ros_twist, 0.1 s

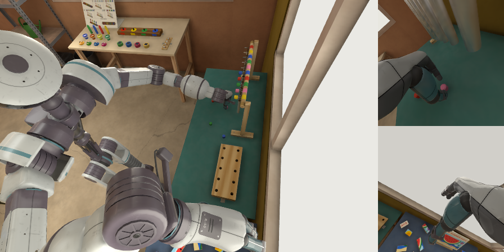R 710 -264 745, 0 0 -100, 100 0 0, 119, tips 21 -14 152, 30 130 154, 6 130 155. L 600 640 44, 0 0 -100, -16 -99 0, 20, tips 21 -30 153, 23 -86 155, 9 -54 93. Base. Camera 717 -313 1253, -24 50 -83, 96 26 -13

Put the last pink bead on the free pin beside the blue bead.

right_twist: {linear: {x: 0.000, y: 0.000, z: 0.000}, angular: {x: 0.00, y: 0.00, z: 0.00}}
right_gripper: {position: 0.119}
right_thumb: {thumb_x: 0.000, thumb_y: 0.000, thumb_z: 0.000}
right_index: {index_x: 0.000, index_y: 0.000, index_z: 0.000}
right_middle: {middle_x: 0.000, middle_y: 0.000, middle_z: 0.000}
left_twist: {linear: {x: -0.018, y: 0.011, z: -0.056}, angular: {x: 0.00, y: 0.00, z: 0.00}}
left_gripper: {position: 0.015}
left_thumb: {thumb_x: 0.000, thumb_y: -0.026, thumb_z: 0.000}
left_index: {index_x: 0.000, index_y: 0.026, index_z: 0.000}
left_middle: {middle_x: 0.000, middle_y: 0.000, middle_z: 0.000}
cmd_vel: {linear: {x: 0.000, y: 0.000}, angular: {z: 0.00}}
